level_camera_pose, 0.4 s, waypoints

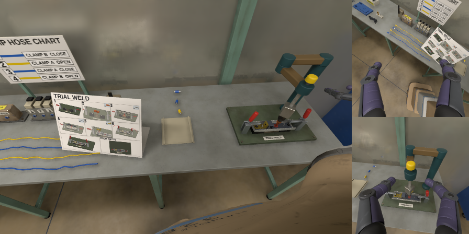R 554 371 434, -15 40 90, 99 0 16, 65, tips 0 -41 146, 0 41 146. L -540 205 -9, -32 73 60, 76 -17 63, 126, tips 0 75 146, 0 -74 147. Base. Head -28 50. Camera 1626, 0 77 64, 100 0 0
R639593359485540590599500516065t500500500i500500500 L365551248468573560576483563126t500500500i500500500 B500500500 E500500

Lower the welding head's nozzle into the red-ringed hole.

R639593359485540590599500516067t500499500
